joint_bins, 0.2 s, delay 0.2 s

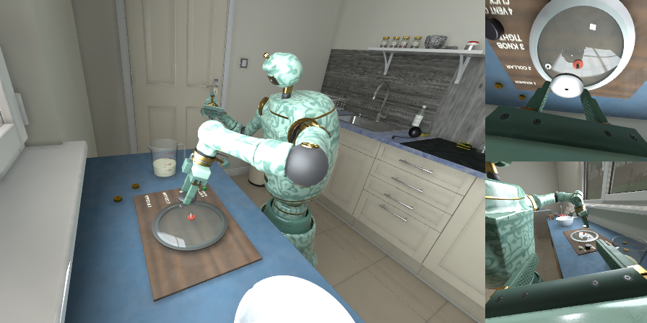R joints 24 42 18 117 -82 110 -94, 401 -244 232, -6 99 -9, 99 7 14, 110. L joints 121 64 -106 123 -131 90 -139, 529 292 116, 35 3 -94, -13 99 -1, 58. Torso joints 185. Base. Camera 514 903 526, -22 -88 -42, -98 19 12

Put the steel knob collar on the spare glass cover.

128 128 128 128 128 128 128 255 127 129 128 129 127 127 130 112 128 128 128 128
